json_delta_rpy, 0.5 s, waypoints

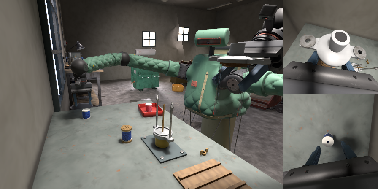R 950 -129 92, 0 0 -100, 100 -8 0, 66. L 711 575 324, 78 -6 -62, -7 -100 0, 58. Camera 1056 787 391, -46 -85 -27, -88 47 1

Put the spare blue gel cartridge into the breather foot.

{"right": {"position": {"x": -10.5, "y": 7.2, "z": -23.4}, "rotation": {"roll": 0.0, "pitch": -0.1, "yaw": 0.0}}, "left": {"position": {"x": -0.5, "y": 0.1, "z": 0.8}, "rotation": {"roll": 0.0, "pitch": -0.1, "yaw": 0.0}, "grip": 0.47}}
